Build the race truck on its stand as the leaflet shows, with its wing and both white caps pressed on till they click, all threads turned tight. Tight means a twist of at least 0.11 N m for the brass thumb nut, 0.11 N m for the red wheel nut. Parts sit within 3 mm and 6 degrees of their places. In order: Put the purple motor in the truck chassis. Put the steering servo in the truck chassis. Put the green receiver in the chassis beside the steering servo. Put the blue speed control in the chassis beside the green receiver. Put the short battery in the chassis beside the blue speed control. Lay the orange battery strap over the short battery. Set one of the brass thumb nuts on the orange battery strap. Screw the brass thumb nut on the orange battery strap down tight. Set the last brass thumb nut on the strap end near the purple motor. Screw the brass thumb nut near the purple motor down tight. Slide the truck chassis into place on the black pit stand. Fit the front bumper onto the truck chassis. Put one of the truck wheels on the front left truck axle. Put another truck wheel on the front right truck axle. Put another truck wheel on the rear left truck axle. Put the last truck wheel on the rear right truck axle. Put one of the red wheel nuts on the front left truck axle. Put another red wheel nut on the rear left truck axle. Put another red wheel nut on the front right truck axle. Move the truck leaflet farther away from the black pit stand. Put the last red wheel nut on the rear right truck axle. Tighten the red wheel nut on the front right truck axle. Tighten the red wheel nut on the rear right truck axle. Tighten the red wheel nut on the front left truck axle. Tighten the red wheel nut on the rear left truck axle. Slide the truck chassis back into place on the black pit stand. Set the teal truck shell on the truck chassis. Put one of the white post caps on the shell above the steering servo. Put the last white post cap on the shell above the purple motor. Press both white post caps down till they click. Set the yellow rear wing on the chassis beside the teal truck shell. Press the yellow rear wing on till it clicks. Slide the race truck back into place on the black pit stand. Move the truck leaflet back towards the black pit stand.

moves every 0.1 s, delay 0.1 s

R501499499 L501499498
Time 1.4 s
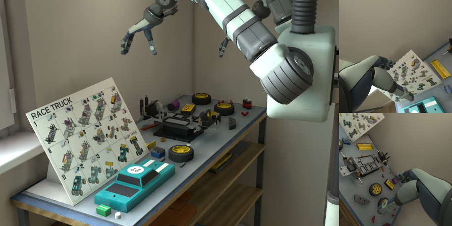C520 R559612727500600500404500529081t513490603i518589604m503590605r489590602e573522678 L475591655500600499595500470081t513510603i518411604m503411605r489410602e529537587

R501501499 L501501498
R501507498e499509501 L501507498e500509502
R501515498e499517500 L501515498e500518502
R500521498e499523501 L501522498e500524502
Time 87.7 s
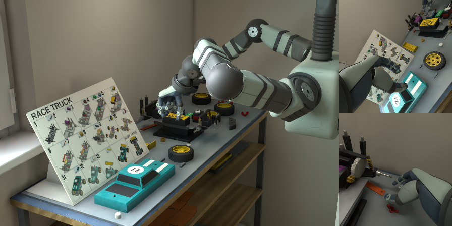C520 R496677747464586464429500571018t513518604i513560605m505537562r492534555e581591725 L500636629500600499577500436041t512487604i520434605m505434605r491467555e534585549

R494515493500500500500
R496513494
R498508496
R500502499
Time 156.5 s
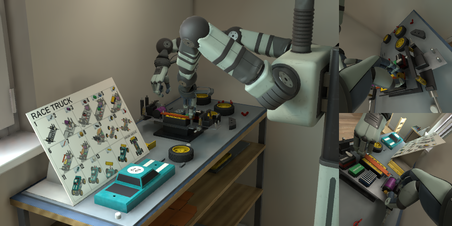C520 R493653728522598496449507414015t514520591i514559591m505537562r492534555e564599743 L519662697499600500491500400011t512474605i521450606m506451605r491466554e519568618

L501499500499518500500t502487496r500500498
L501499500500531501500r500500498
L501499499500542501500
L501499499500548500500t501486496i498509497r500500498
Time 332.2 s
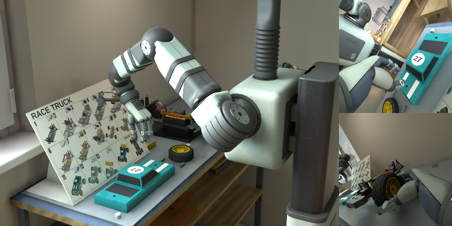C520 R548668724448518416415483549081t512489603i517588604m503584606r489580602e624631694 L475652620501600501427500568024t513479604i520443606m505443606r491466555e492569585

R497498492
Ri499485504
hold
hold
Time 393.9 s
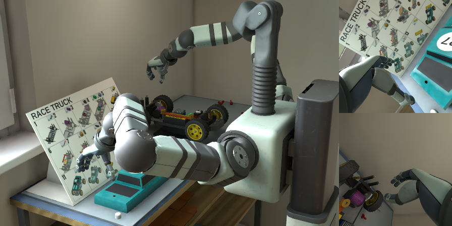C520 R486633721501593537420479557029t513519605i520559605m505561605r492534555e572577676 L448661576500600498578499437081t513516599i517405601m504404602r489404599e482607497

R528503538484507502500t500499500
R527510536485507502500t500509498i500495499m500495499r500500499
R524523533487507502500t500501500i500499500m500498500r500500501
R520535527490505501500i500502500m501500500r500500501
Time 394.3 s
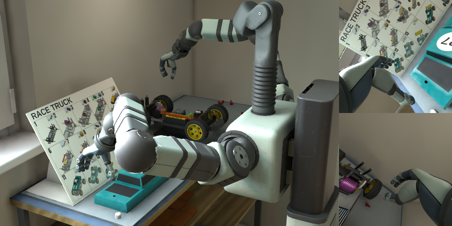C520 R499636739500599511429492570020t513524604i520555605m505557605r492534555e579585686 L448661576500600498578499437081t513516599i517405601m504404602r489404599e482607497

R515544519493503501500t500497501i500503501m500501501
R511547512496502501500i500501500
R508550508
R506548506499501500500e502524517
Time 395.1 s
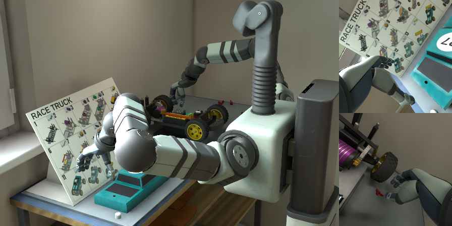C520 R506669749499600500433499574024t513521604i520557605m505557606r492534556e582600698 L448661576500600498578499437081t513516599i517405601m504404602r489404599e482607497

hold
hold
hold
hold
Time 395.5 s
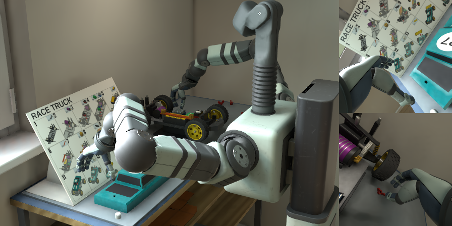C520 R506670748499600501433499574024t513521604i520557605m505557606r492534556e582600698 L448661576500600498578499437081t513516599i517405601m504404602r489404599e482607497

R500499499
R499499498
hold
hold
hold
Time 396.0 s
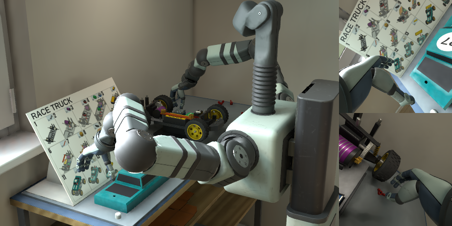C520 R506670748499600501433499574024t513521604i520557605m505557606r492534556e582600698 L448661576500600498578499437081t513516599i517405601m504404602r489404599e482607497

R502511499
R502522499
R502526500499500500500
R502522500
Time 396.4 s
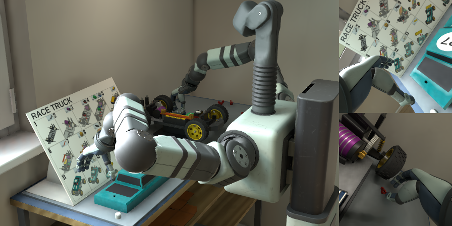C520 R506677748500600500433500574024t513521604i520557605m505557606r492534556e581602700 L448661576500600498578499437081t513516599i517405601m504404602r489404599e482607497

R502518500
R501514499
R501508499
R500502499
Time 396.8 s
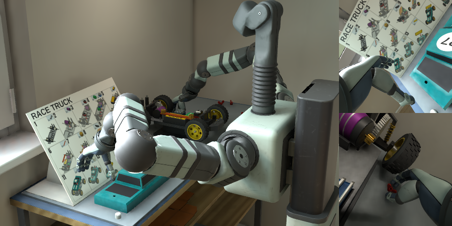C520 R506683748500600500433500574024t513521604i520557605m505557606r492534556e580605701 L448661576500600498578499437081t513516599i517405601m504404602r489404599e482607497

hold
Rm500501500
Rt500502500i500499500m500498500
Rt500505500i500496500m500495500
R501500499
Rt500504500i500496500m500494500
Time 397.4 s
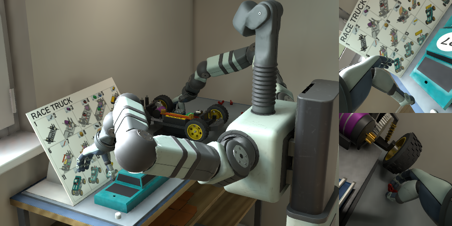C520 R506683748499600500433500574017t513525604i520554605m505554606r492534556e580605701 L448661576500600498578499437081t513516599i517405601m504404602r489404599e482607497

Rt500504500i500496500m500494500
Rt500504500i500496500m500494499
Rt500504500i500495500m500494499
Rt500504500i500495500m500496500
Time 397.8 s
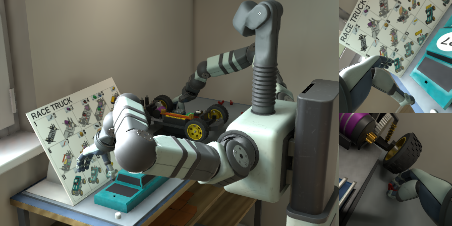C520 R506683748499600500433500574009t513528605i520550605m505549606r492534556e580605701 L448661576500600498578499437081t513516599i517405601m504404602r489404599e482607497

Rt499499500i500495500m501500500
Rt500504498i500499499m500498498r500500499
Rt500509497i499498499m500496498r500500498
Rt501514495i499497498m499494497r500500497
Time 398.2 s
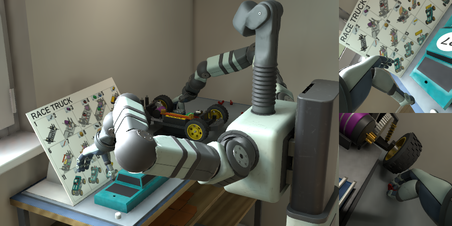C520 R506683748499600500433500574007t513529604i520548605m505548605r492534555e580605701 L448661576500600498578499437081t513516599i517405601m504404602r489404599e482607497

R501499500t501512496i499496498
R501497500i499495498r500500498
R501493500m500495498r500500498
R500484500r500500498
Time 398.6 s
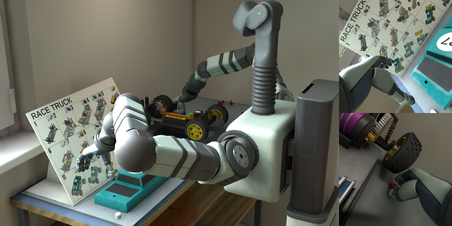C520 R506683748500600500433500574005t513531604i520549605m505547605r492534552e581605701 L448661576500600498578499437081t513516599i517405601m504404602r489404599e482607497

R500476499
R500472499i499494498r500500498
R501474499
R501483499
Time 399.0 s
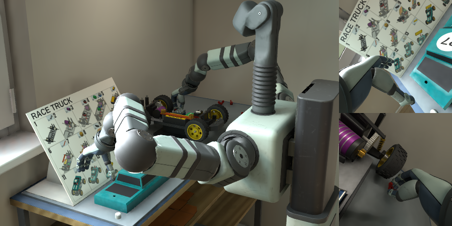C520 R506672748499600500433500574005t513531604i520549605m505547605r492534550e582600699 L448661576500600498578499437081t513516599i517405601m504404602r489404599e482607497

Ri498494498r500501498
hold
hold
hold
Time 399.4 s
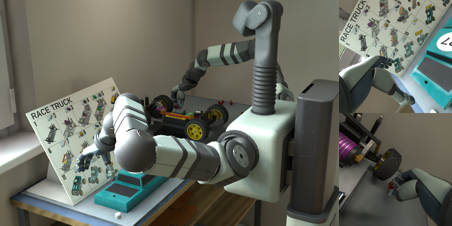C520 R506671748499600500433500574005t513531604i520549605m505547605r492535548e582600698 L448661576500600498578499437081t513516599i517405601m504404602r489404599e482607497

R506496497496500502500r500501499
R511492495491500503500
R517488493486499504500
R520487492483499505500
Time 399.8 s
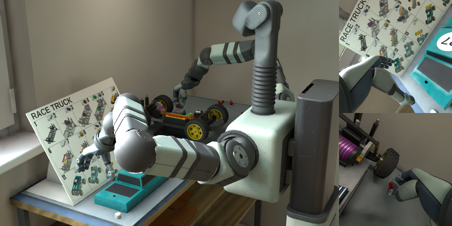C520 R510668746496599488432506573005t513531604i520549605m505547605r492536547e587600699 L448661576500600498578499437081t513516599i517405601m504404602r489404599e482607497

R521487491481499506500
R522488491481500506500
R521490491481500505500
R520493491481500505500
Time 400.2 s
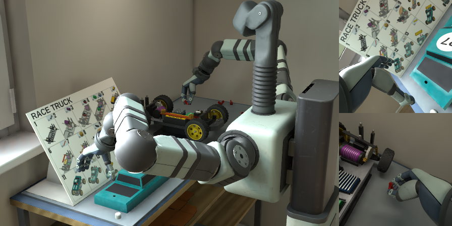C520 R518663742489592463431520569005t513531604i520549605m505547605r492536547e595603700 L448661576500600498578499437081t513516599i517405601m504404602r489404599e482607497

R518494492481500506500
R515497494482501507500t500509497
R513498495482501507500
R512499495482501507500
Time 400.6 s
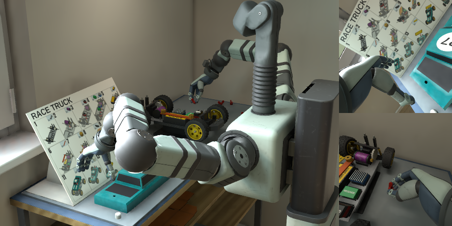C520 R524662739481580442429530564005t513531604i520549605m505547605r492536547e598606701 L448661576500600498578499437081t513516599i517405601m504404602r489404599e482607497

R511499496482501507500
R510499496482502508500
R511499495483502508500
R512499494483503509500
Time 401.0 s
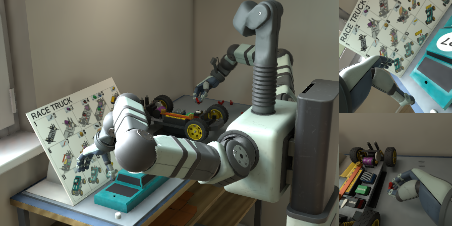C520 R528661737472557423426539556005t513531604i520549605m505547605r492536547e601614703 L448661576500600498578499437081t513516599i517405601m504404602r489404599e482607497

R512499494483503509500
R512500494484503509500
R514500493484504510500
R517500491484505511500
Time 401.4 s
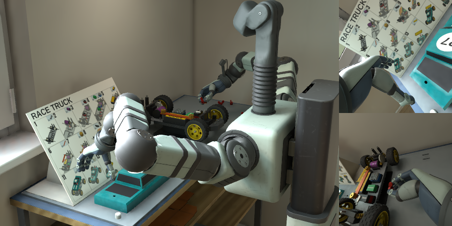C520 R533660735462532414424541550005t513531604i520549605m505547605r492536547e608623704 L448661576500600498578499437081t513516599i517405601m504404602r489404599e482607497

R522499487485505512500
R527498484486505512500
R532501479487504511500e521546491
R533505476490503510500e522547486
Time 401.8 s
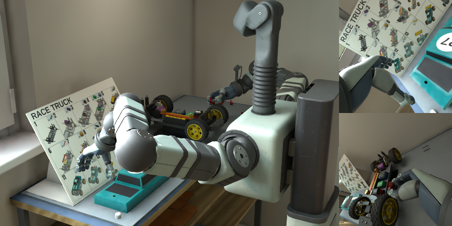C520 R542659730452510413421539547005t513531604i520549605m505547605r492536547e616634702 L448660576500600498578499437081t513516599i517405601m504404602r489404599e482607497

R526514480494503506500e522538485
R511519488498501503500e513519489
R500520493e506506495
R498516495e504503497
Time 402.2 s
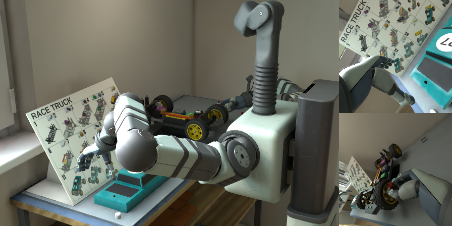C520 R549666724450500414420536547005t513531604i520549605m505547605r492536547e624650697 L448660576500600498578499437081t513516599i517405601m504404602r489404599e482607497

R499509497t499509497e503501498
R500502498500500500500
hold
hold
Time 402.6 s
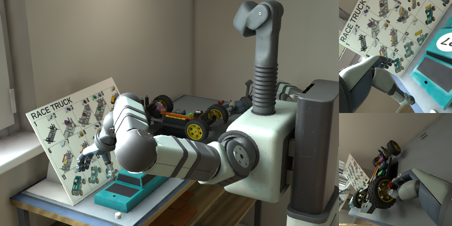C520 R549669723450500414420537547005t513530604i520549605m505547605r492536547e625650696 L448660576500600498578499437081t513516599i517405601m504404602r489404599e482607497

hold
R499499498499500500500
R498499497
R498499495
R498499494e504503496
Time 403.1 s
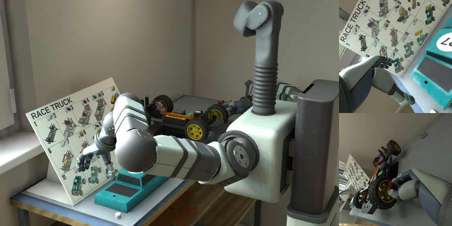C520 R548669723450499414420537546005t513530604i520549605m505547605r492536547e625651696 L448661576500600498578499437081t513516599i517405601m504404602r489404599e482607497

R498499494
hold
R500499498500501500500
hold
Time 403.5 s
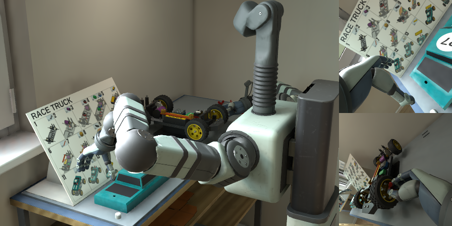C520 R547669721450499414420537546005t513530604i520549605m505547605r492536547e626652695 L448661576500600498578499437081t513516599i517405601m504404602r489404599e482607497

hold
R499499497
R499499496
R499499496
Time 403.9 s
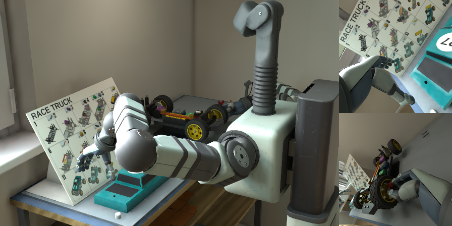C520 R547669721449499414420537547005t513530604i519548605m505547605r492536547e626653694 L448661576500600498578499437081t513516599i517405601m504404602r489404599e482607497

R499499496
hold
R499499497
hold
